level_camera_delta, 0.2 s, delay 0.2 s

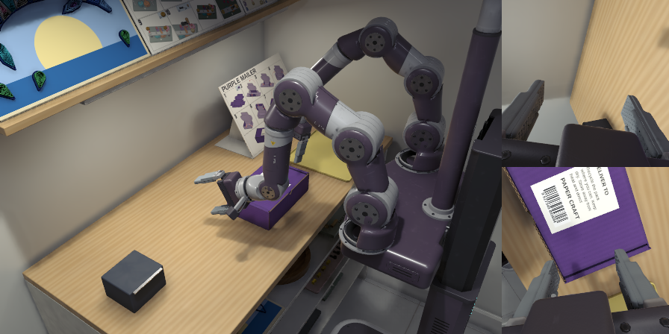R 103 807 1260, -19 98 -9, -67 -6 74, 68. L -142 784 1017, -81 43 40, 39 90 -19, 94. Base. Camera 962, -2 56 83, 100 3 0

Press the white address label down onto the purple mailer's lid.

R545478585498516499526 L500500500500500500500 B500500500
